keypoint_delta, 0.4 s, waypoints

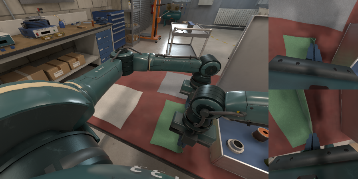R 166 388 173, 0 100 1, 88 0 -48, 2. L 253 389 344, -1 100 0, 87 1 -49, 2. Base. Head 43 40. Camera 414, 0 64 77, 100 0 0

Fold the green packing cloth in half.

R501503500498500501506499496 L501504500504499498496499502 B500500500 E500500
